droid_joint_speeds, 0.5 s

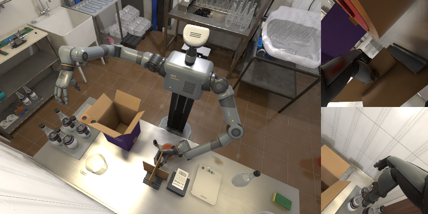R joints -11 88 40 99 98 -71 0, 514 -527 483, 18 10 -98, 98 12 19, 96, tips 17 -13 122, 29 106 123, 6 107 125, -18 107 121. L joints 38 48 -79 86 -99 -33 62, 581 35 122, 100 -7 4, 6 99 13, 0, tips 17 -39 123, 24 -54 125, 6 -52 125, -13 -50 121. Torso joints 757. Base. Camera 841 112 1195, -53 -19 -83, -39 92 4

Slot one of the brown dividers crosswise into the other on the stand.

[0.00, 0.00, 0.00, 0.00, 0.00, 0.00, 0.00, 0.00, 0.000, 0.000, 0.000, 0.000, 0.000, 0.000, 0.000, 0.000, 0.000, 0.000, 0.000, 0.000, 0.00, -0.01, -0.01, -0.01, -0.01, -0.01, 0.01, 0.96, -0.002, 0.036, 0.010, 0.002, -0.021, 0.006, 0.000, -0.016, 0.003, 0.000, -0.013, 0.003, 0.000, 0.000, 0.000, 0.000]
